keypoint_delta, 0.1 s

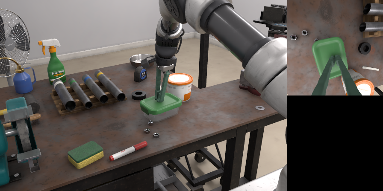R 42 521 1037, -11 98 18, -53 -21 82, 0. Camera 593, -2 44 90, 100 4 0

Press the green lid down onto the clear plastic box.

R499511504502501497502501497
